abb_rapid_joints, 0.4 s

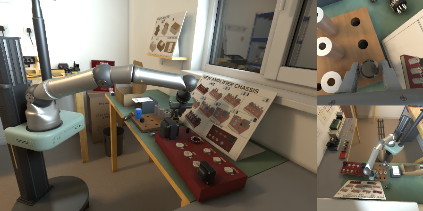R joints 2 65 39 39 -5 87 -99, 687 226 62, -24 44 -87, 88 48 0, 36. Torso joints 368. Base. Camera 818 -646 411, -24 91 -33, 96 28 6
MoveAbsJ [1.6,65.3,38.8,39.3,-5.2,87.4,-99.4], vmax, fine, tool0;
g_MoveTo 36.0;
Set_torso [368.0];
Set_base [0.0,0.0,0.0];

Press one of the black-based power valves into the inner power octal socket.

MoveAbsJ [1.6,65.3,38.8,39.3,-5.2,87.2,-99.3], vmax, fine, tool0;
g_MoveTo 0.0;
